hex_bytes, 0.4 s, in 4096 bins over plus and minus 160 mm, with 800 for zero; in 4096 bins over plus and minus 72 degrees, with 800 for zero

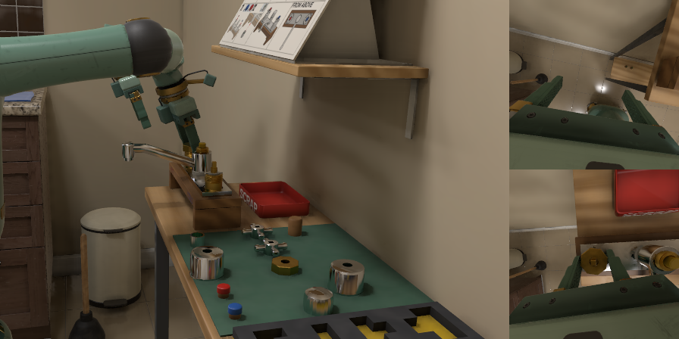R -127 285 1256, 30 94 16, 45 0 -89, 45. L -279 266 1476, 33 94 10, 30 0 -96, 110. Base. Camera 385, 1 25 97, 100 -4 0

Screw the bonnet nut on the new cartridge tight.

7F97FD801612801D4DADF800800800800800800000800800800
